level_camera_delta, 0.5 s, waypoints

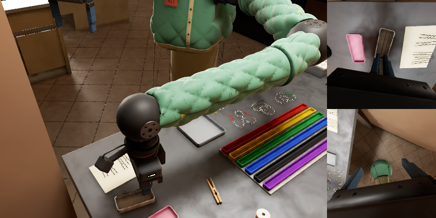R -263 290 795, 0 100 0, -93 0 37, 110. L -44 523 390, 0 100 0, -36 0 93, 9. Camera 566, 0 61 80, 100 0 0

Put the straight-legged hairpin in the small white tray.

R499500500500500500500 L501510502500500500499
